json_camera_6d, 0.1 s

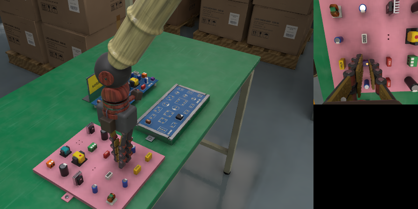R -99 145 838, -1 80 59, -85 -32 42, 13. Camera 659, 1 -80 -60
{"arm": {"position": [-0.099, 0.145, 0.838], "rotation": [-0.532, 0.500, -0.683, -0.846, -0.322, 0.424], "gripper": 0.013}}

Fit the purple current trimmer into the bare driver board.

{"arm": {"position": [-0.098, 0.128, 0.827], "rotation": [-0.536, 0.499, -0.681, -0.844, -0.323, 0.428], "gripper": 0.010}}
